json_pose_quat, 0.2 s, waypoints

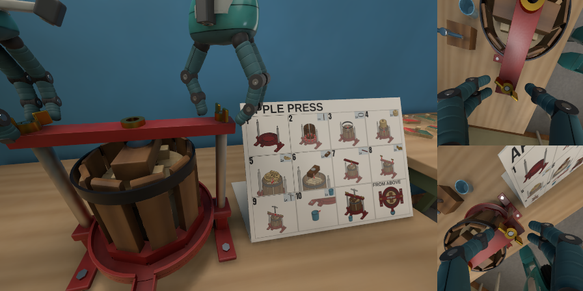R 442 -4 279, 0 0 -100, -47 -88 0, 56, tips 0 -35 145, 12 39 146, -12 37 146. L 390 248 280, -1 0 -100, -93 -37 0, 56, tips 0 34 145, 12 -41 146, -12 -38 146. Base. Head 0 28. Camera 199 0 344, 88 0 -47, 0 -100 0
{"right": {"position": [0.442, -0.004, 0.279], "rotation": [0.001, -0.971, 0.240, 0.001], "gripper": 0.056, "thumb": [0.000, -0.035, 0.145], "index": [0.012, 0.039, 0.146], "middle": [-0.012, 0.037, 0.146]}, "left": {"position": [0.390, 0.248, 0.280], "rotation": [0.001, 0.828, -0.560, -0.003], "gripper": 0.056, "thumb": [0.000, 0.034, 0.145], "index": [0.012, -0.041, 0.146], "middle": [-0.012, -0.038, 0.146]}, "base": [0.000, 0.000, 0.000], "head": [0.000, 0.490]}

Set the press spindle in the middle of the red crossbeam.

{"right": {"position": [0.442, -0.004, 0.287], "rotation": [0.001, -0.971, 0.239, 0.001], "gripper": 0.051, "thumb": [0.000, -0.034, 0.146], "index": [0.012, 0.034, 0.147], "middle": [-0.012, 0.034, 0.147]}, "left": {"position": [0.391, 0.248, 0.287], "rotation": [0.001, 0.829, -0.559, -0.002], "gripper": 0.050, "index": [0.012, -0.034, 0.146], "middle": [-0.012, -0.034, 0.146]}}
